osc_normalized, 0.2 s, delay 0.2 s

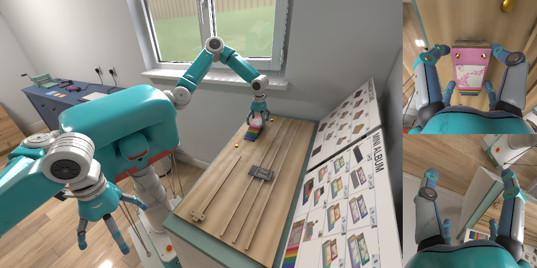R 456 -163 208, -1 -1 -100, 0 100 -1, 126, tips 0 -73 123, 72 0 123, 0 72 123, -72 0 123. L 238 627 51, -1 0 -100, 40 91 0, 94, tips 0 54 123, 52 0 124, 0 -53 123, -53 0 124. Base. Camera 814 -109 611, -70 44 -56, 60 79 -13

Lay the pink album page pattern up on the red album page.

[0.000, 0.000, 0.000, 0.000, 0.000, 0.000, -1.00, 0.000, 0.000, 0.000, 0.000, 0.000, 0.000, 0.000, 0.000, 0.000, 0.000, 0.000, 0.000, 0.004, 0.002, 0.008, 0.044, 0.009, -0.021, -0.51, 0.000, 0.000, 0.000, 0.000, 0.000, 0.000, 0.000, 0.000, 0.000, 0.000, 0.000, 0.000, 0.000, 0.000, 0.000]
